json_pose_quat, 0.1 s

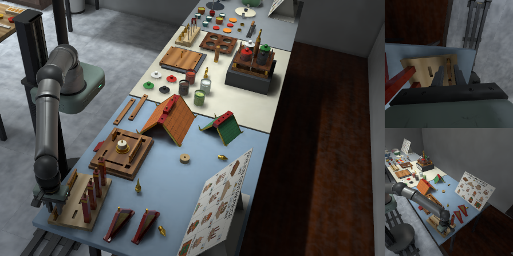R 357 -630 929, 0 0 -100, -99 -16 0, 24. Base. Camera 990 -1351 2149, -17 73 -66, 95 31 10
{"arm": {"position": [0.357, -0.630, 0.929], "rotation": [0.000, -0.763, 0.646, -0.001], "gripper": 0.024}, "base": [0.000, 0.000, 0.000]}

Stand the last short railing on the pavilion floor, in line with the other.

{"arm": {"gripper": 0.000}}
